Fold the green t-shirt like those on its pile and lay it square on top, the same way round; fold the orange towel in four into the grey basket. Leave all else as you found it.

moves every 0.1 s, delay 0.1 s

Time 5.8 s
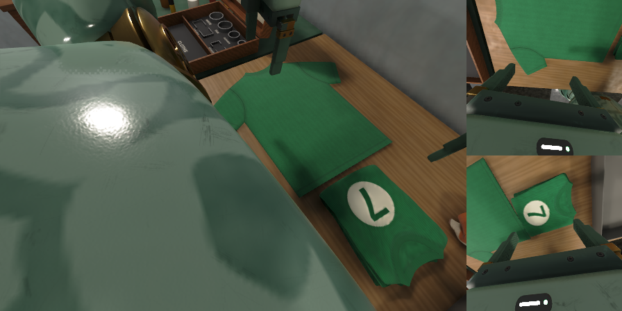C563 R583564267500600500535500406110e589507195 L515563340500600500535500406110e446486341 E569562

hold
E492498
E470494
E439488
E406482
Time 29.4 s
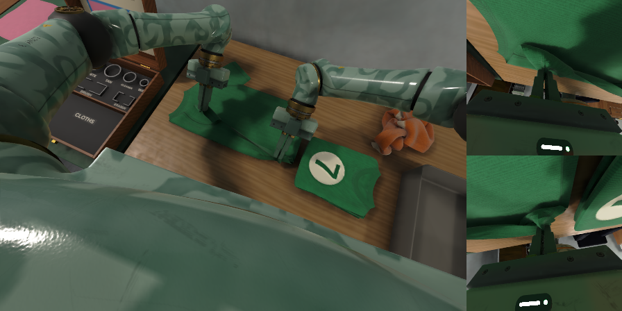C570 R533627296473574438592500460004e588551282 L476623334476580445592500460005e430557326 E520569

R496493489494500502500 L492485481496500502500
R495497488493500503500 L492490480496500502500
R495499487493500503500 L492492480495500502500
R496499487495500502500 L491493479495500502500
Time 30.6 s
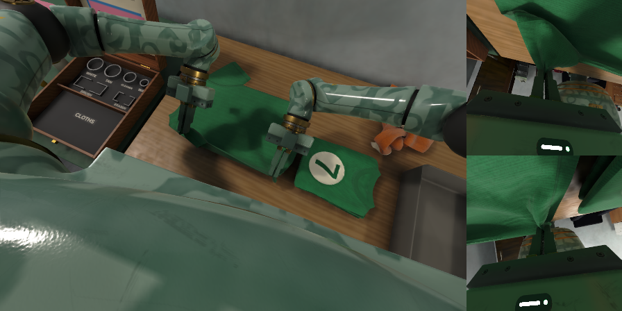C570 R527624282467556424592500460004e589556280 L466615310471569433592501460005e416554324 E520569

L500500500499500500500
hold
hold
hold
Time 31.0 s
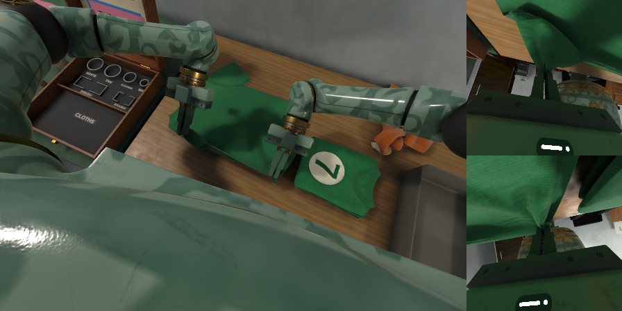C570 R527624282467556424592500460004e589556280 L465615310471568433592500460005e417554324 E520569

R501499501 L501499503
R502500503 L502500506
R503500505 L504501509
R503500506 L505501511
R504501507 L506501513
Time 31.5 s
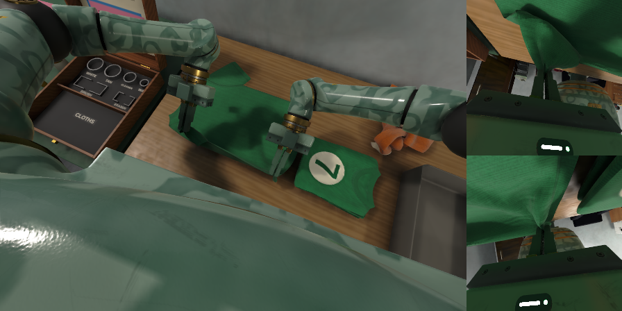C570 R528624284467556424592500460004e588556280 L467615313471568433592500460005e420554325 E520569

R505501507501500500500 L506503514e511504502
R505501507 L506504514e512505502
R505501507 L506504514e512504502
R505501507 L506505514
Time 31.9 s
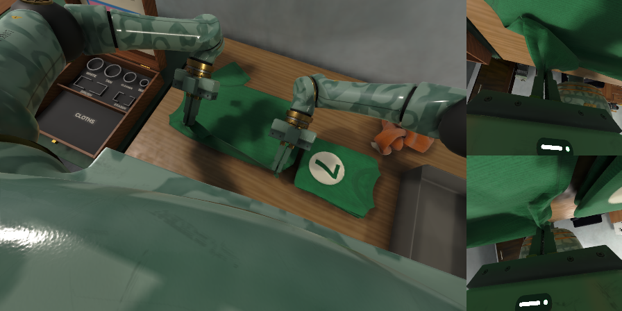C570 R530625287467556424592500460004e587556281 L469617319471568432592500460005e425556326 E520569

R505501508501500500500 L506506514
R505502508 L506507513501501500500
R505502507 L506508513
R504502506 L505510512
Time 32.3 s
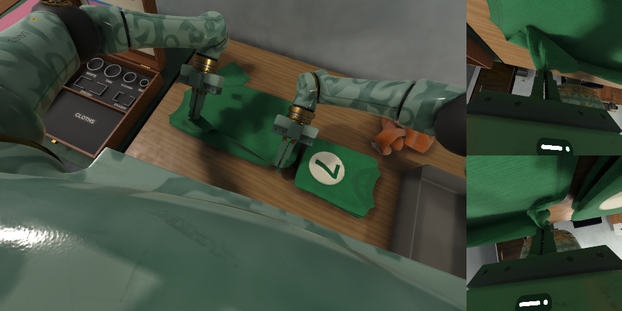C570 R532626290467557425592501460004e585556282 L472619325470568433592500460005e431557327 E520569

R504503507501500499500 L505510512
R504503507502500499500 L505511511
R504503506502500499500 L505512510
R503504505502500499500 L504512508
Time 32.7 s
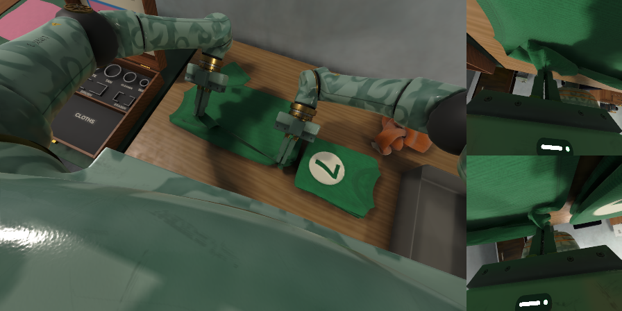C570 R534627294467558426592500460004e583556282 L474624331470568433592500460005e438560326 E520569

R502504504 L503510507
R502503503501500500500 L502508505
R502502502501500499500 L501507503
R501502501
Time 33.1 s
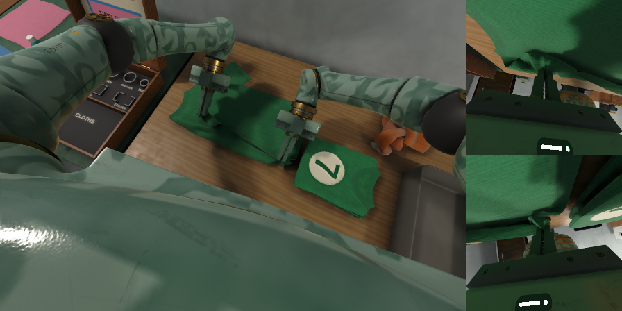C570 R535629295468560427592501460004e582557282 L476629333470568433592500460005e443563326 E520569

hold
hold
hold
hold
hold
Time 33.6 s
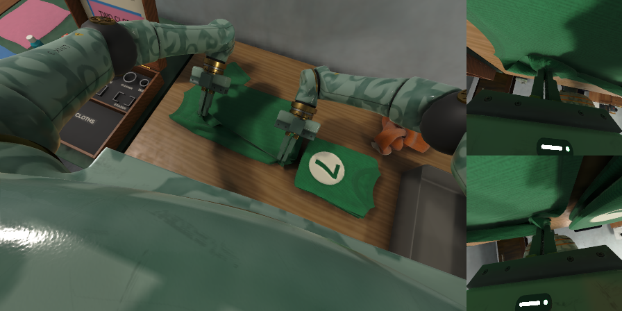C570 R535629296468560427592500460004e582557282 L476629334470568433592500460005e443563326 E520569

R500499499
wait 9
R499498498502500500500 L499495498501500500500
R498496496503500499500 L498489495502500499500
R497494494504500498500 L496484491502499499500
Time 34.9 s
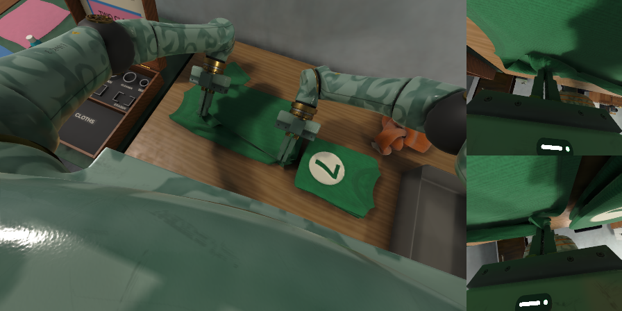C570 R535628295468562428592500460004e584556282 L475627333471569434591500460005e440561326 E520569

R495493493506500498500 L494481487503499498500
R495494491507500497500 L493481484504500498500
R494495490507500497500 L492483482504500498500
R493496490508500497500 L491487479504500498500
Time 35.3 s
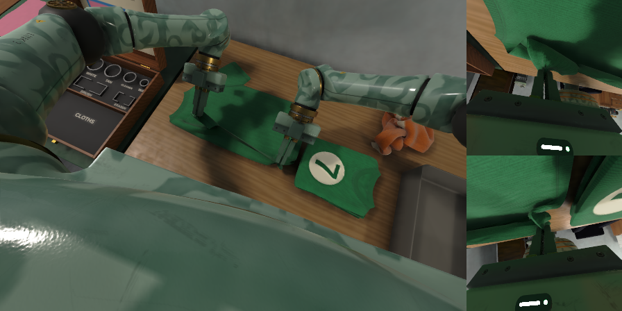C570 R533626291471570435592500460004e590552280 L472620326473574438592500460005e427556326 E520569

R494498490510500496500 L490491477505499498500e471499493
R494499490510500495500 L490495475506499497500
R494500489510500495500e507489499 L489496473506500497500
R494500490511500496500 L488496473506500497500
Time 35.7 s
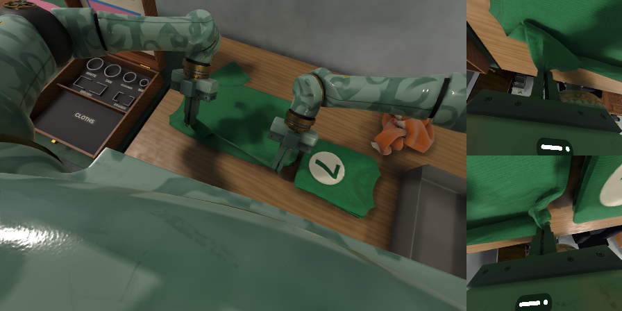C570 R530626287477581446592500460004e595548279 L468617316476580445592500460005e414556322 E520569

R494500490511500496500 L488498473506500497500
R494501490511500495500 L489500474506500498500
R495502491511500495500 L489502475506500498500
R495504492512500495500 L490507476506500497500
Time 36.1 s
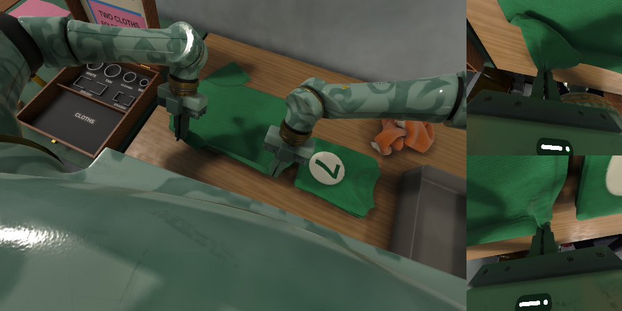C570 R528626283483590461592500460004e596544279 L463617304480586454592500460005e404555317 E520569

R495506492512500495500 L490513477507500497500
R495508492512500494500 L490517478507500497500
R495509493513500494500 L490519479506500497500
R495509494513500495500 L491519481507500497500
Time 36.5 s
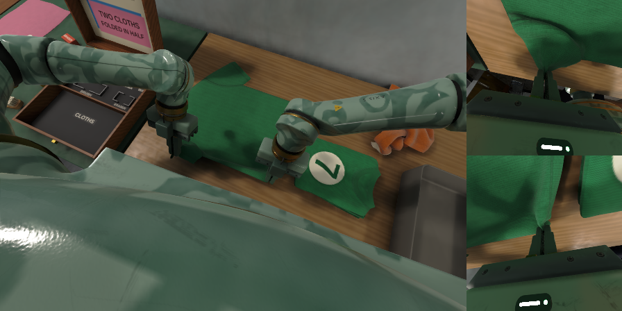C570 R526630280491597479592500460004e593542281 L459624295484591463592500460005e397559311 E520569

R496509494512500495500 L492519482507500497500
R497509494511500496500 L494519484507500497500
R497509494509500496500 L494518487507500497500
R498508496507500497500 L496514490505500497500
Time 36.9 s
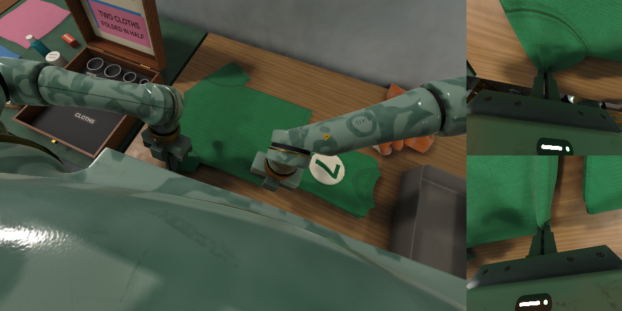C570 R524634277497600495592501460004e588543284 L456632288488596473592500460005e392562305 E520569

R498506497505500498500 L497510493504500498500
R499503498503500499500 L498505497
hold
hold
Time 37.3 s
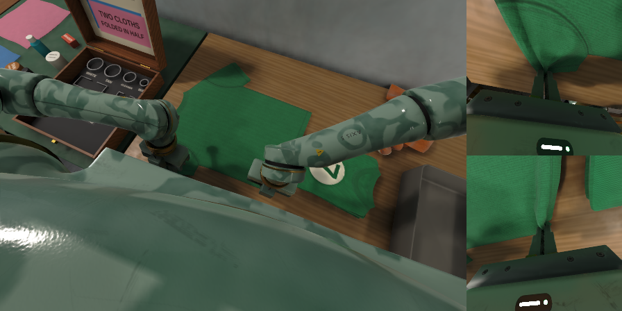C570 R524636277499600500592501460004e586544284 L455635286490597476592500460005e391563303 E520569

hold
hold
R500500500
R500501500500500499500
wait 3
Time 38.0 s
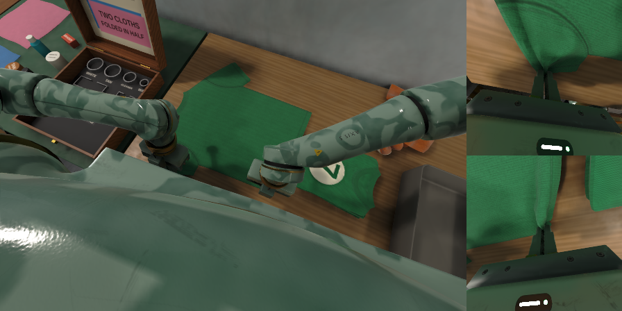C570 R524636277500600500592500460004e585545285 L455635286490597476592500460005e391563303 E520569

R501501499500500500510
R502501499500500500506
R504500498500500500509
R504499498
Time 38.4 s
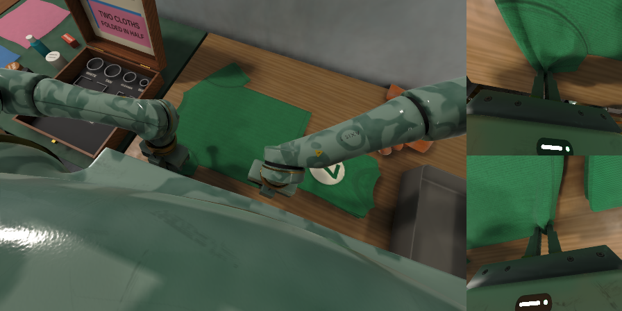C570 R524637276500600500592500460018e586545284 L455635286490597476592500460005e391563303 E520569

R504500498500500500508
R504500498
R504500498500500500509
R504500498
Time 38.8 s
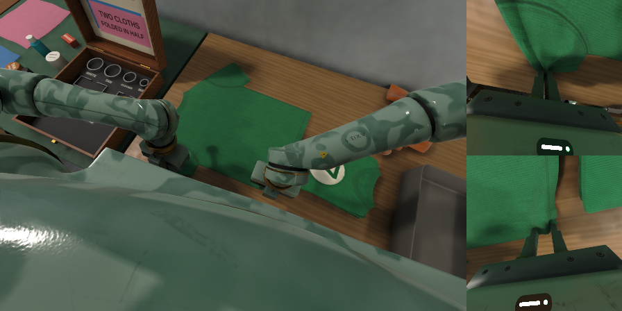C570 R526637276500600500592500460035e587544284 L455635286490597476592500460005e391563303 E520569

R504501498500500500509
R504501498
R503500498
R501500499
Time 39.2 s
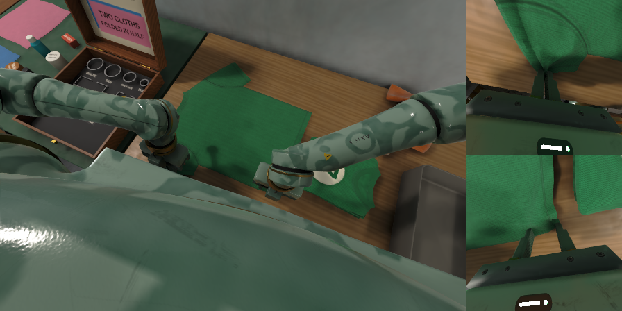C570 R528637275500600500592500460044e589544283 L455635286490597476592500460005e391563303 E520569

hold
hold
R500497499500503500500
R501495499500507500497
R501492498500511500496
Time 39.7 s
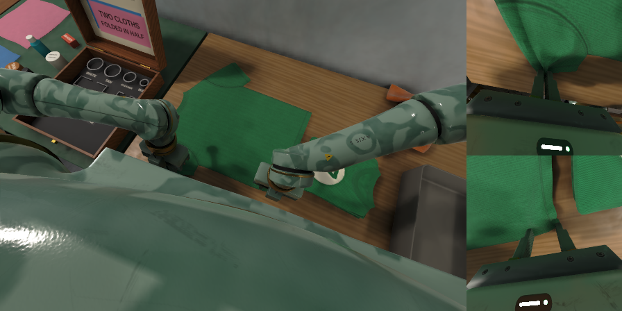C570 R528636275500600500590500457043e589544283 L455635286490597476592500460005e391563303 E520569

R501489498500513500500
R501488498500516500500
R501489498500517500500
R501492499500518500500
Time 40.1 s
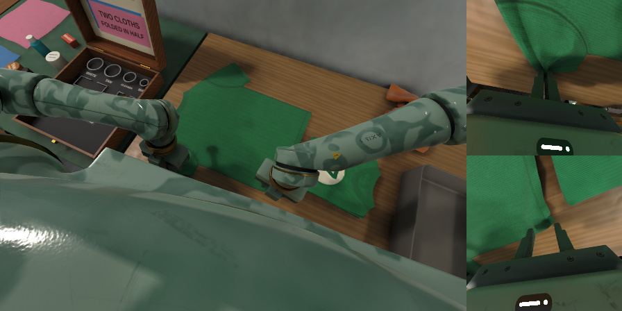C570 R528632274500600500579500439040e592544281 L455635286490597476592500460005e391563303 E520569

R501495499500518500500
R501497499500518500500
R501498499500518500500
R501498499500518500500
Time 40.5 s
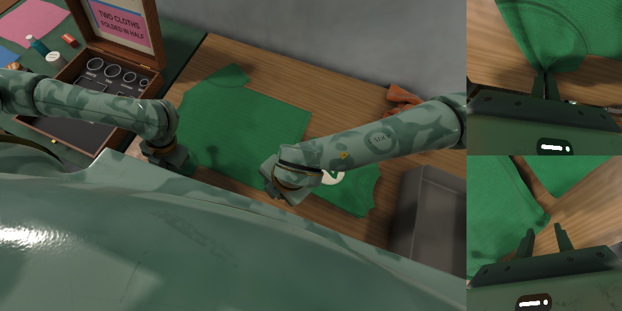C570 R529630274500600500559500420040e595546280 L455635286490597476592500460005e391563303 E520569

R501498499500518500500
R501498499500518500500
R501499499500518500497
R502499499500518500500
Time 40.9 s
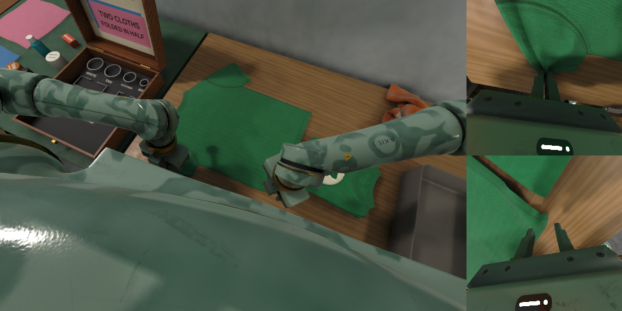C570 R529629273500600500535500406040e597549278 L455635286490597476592500460005e391563303 E520569

R502499500500518500500
R501499500500517500500
R501499500500518499500
R501499500500518500500
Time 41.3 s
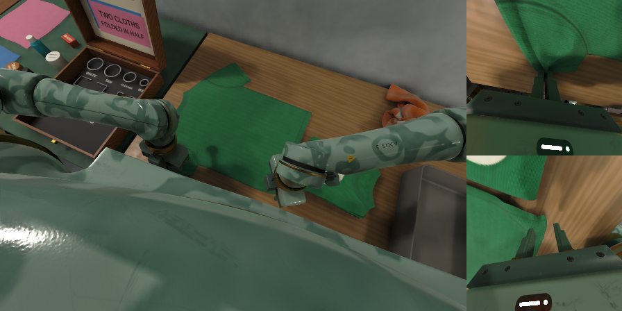C570 R530629273500600500508500400037e599552276 L455635286490597476592500460005e391563303 E520569

R501499500500518500497
R502499500500518500497
R502499500500517500500
R501500500500516500500
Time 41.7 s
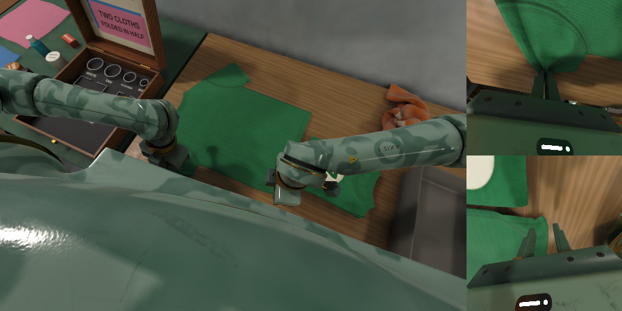C570 R531628274500600500481500402034e601555273 L455635286490597476592500460005e391563303 E520569

R501500500500515500500
R501499500500511500500
R501499500500508500500
hold
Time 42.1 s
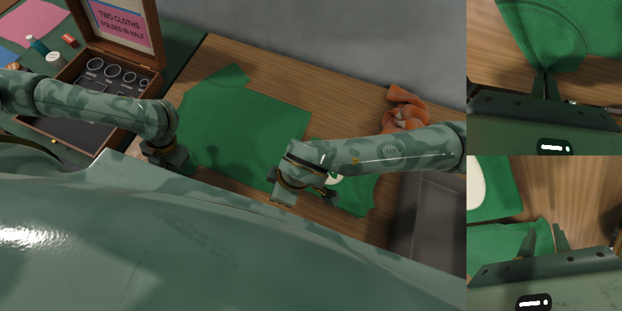C570 R531628274500600499462499407034e602557272 L455635286490597476592500460005e391563303 E520569

hold
R500500500
hold
R500501501501500500495
R500507505
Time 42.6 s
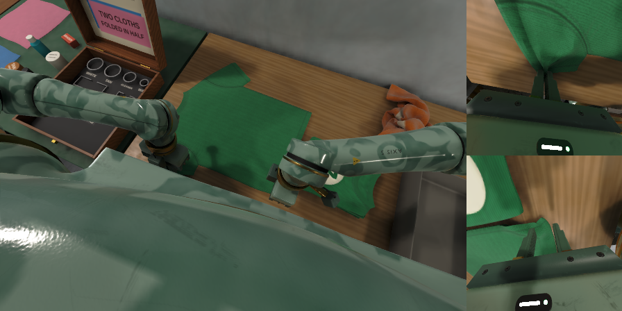C570 R531628274500600500460500408033e602557272 L455635286490597476592500460005e391563303 E520569

R501513508
R501517507
R501517503
R501511501
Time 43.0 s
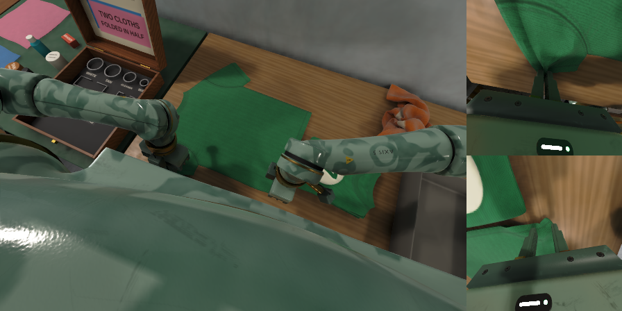C570 R531634277500600500460500408029e601561271 L455635286490597476592500460005e391563303 E520569

hold
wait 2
R500500500
R500501499
R500502499
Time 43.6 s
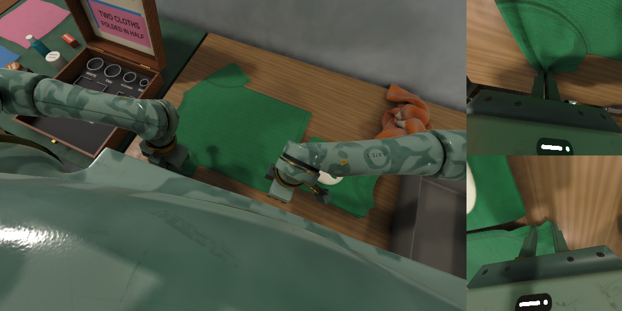C570 R532636277500600500460500408029e601561270 L455635286490597476592500460005e391563303 E520569

R500502500
R500502500
R500502499
R500502500500500499500
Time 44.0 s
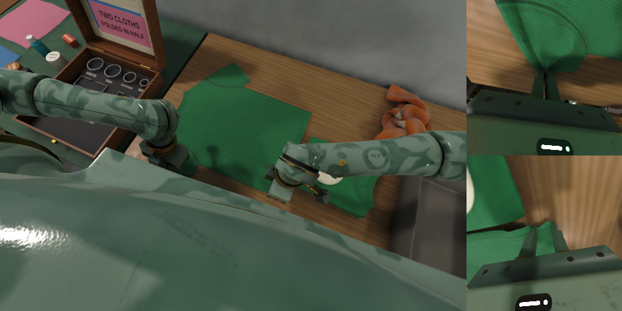C570 R532637277500600501460500408029e601562270 L455635286490597476592500460005e391563303 E520569

hold
hold
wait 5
R500502500500500500493
R500502501
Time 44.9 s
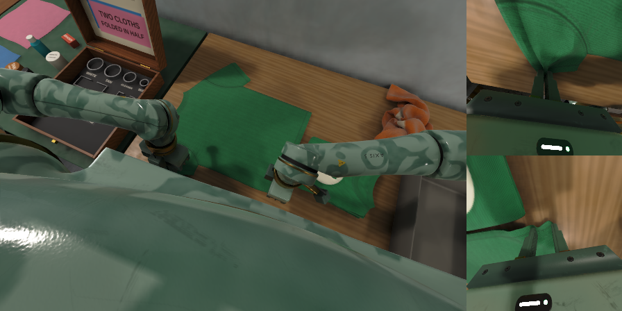C570 R532637277501600501460501408029e600562271 L455635286490597476592500460005e391563303 E520569

R501502501500500500495
R501502501
R501502501499500500495
R502502502
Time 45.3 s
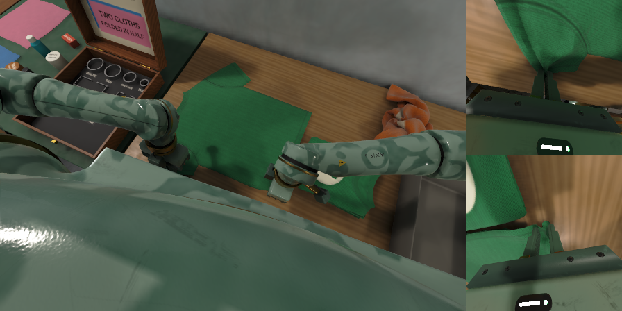C570 R532637278500600501460501408014e600561271 L455635286490597476592500460005e391563303 E520569

R502502502500500500496
R502502502
R501502502500500500497
R501502503
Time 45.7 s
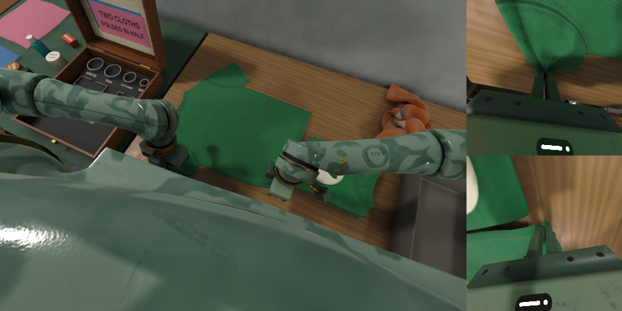C570 R532637279500600501460501408004e601561271 L455635286490597476592500460005e391563303 E520569

R502502502
R502502502
R501502502
hold
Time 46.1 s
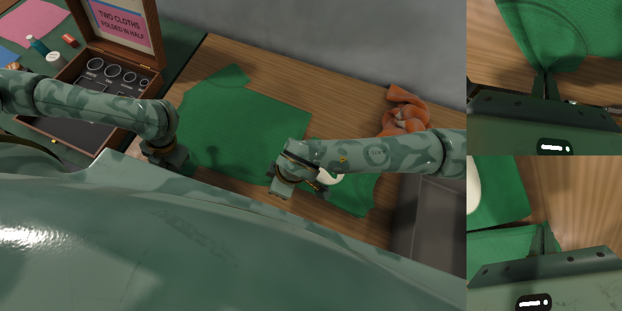C570 R533637280500600501460501408004e601561271 L455635286490597476592500460005e391563303 E520569

hold
hold
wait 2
R500500499499500500500 L501496501499500500500
R500498498 L502493503498500501500
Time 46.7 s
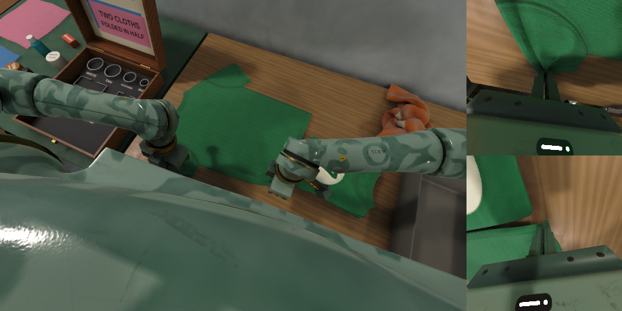C570 R533637280500600500460500408004e601561271 L455634287490596476592500460005e391563303 E520569

R500496497498500501500 L503489506498500501500
R499493496 L503486507497500501500
R499491497498500501500 L503484509496500502500
R499490497497500501500 L504483511496500502500
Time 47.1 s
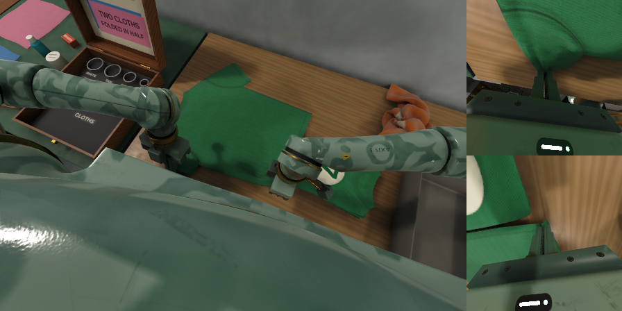C570 R532634278499600498460498408004e602560271 L457629290488595471592500460005e393560306 E520569

R500490498497500501500 L505484512496500502500
R500491499497500501500 L505485513496500502500
R500492500496500502500 L505485513496500502500
R501493501495500502500 L506486514495500502500
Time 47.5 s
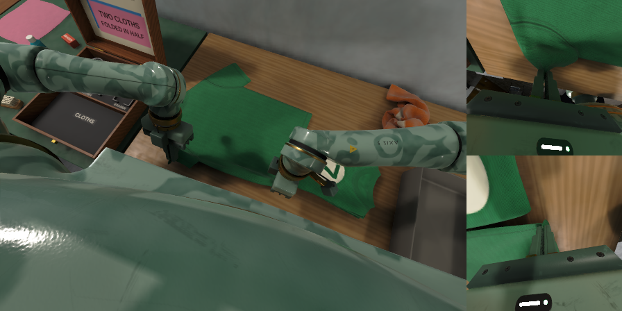C570 R532630278497600493460492409004e603558270 L459622295485593466592500460005e396557310 E520569

R502493503495500502500 L506486515495500502500
R503494505494500502500 L506486515495500502500
R504494507494500503500 L506487516495500502500
R504494508494501503500 L506488517495500502500
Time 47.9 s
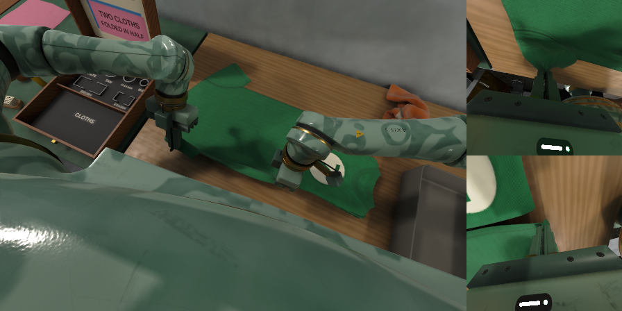C570 R534628280493599484461483410004e605556270 L461616302482589459592500460005e400554315 E520569

R504495508494500503500 L507490517495500503500
R504496509494500503500 L507493517495500503500
R505498508494500502500 L506496517495500502500
R504499508493500502500 L506499518495500502500
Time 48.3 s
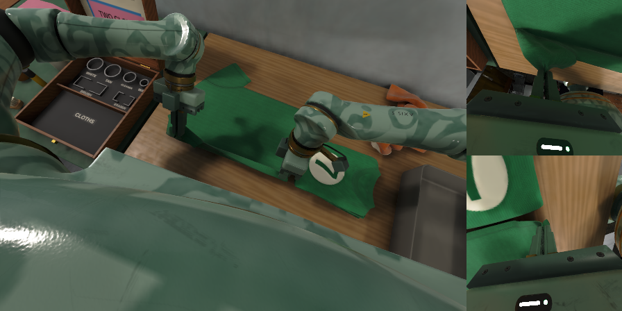C570 R535626284489596475461473412004e605555270 L464613310479585452592500460005e406553319 E520569

R503500508493500503500 L506502518495500502500
R504502508493500503500 L507504518496500502500
R504503507493500503500 L507507518496500502500
R503502507493500503500 L507508518495500502500
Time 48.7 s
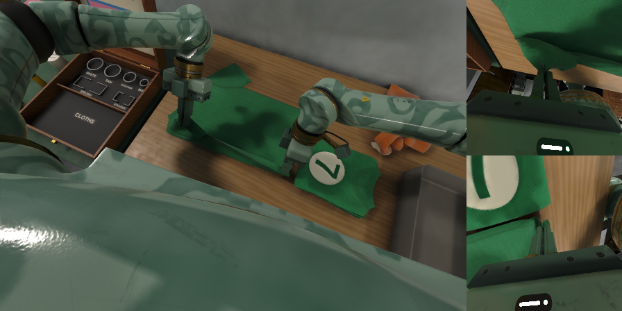C570 R537627287485592465463462416004e604556270 L467615318476580445592500460005e414553323 E520569

R503503507493500503500 L507509518495500502500
R503503507493500503500 L506509517496500502500
R503503506494500503500 L505510515497500502500
R503503505495500503500 L505511514497501502500
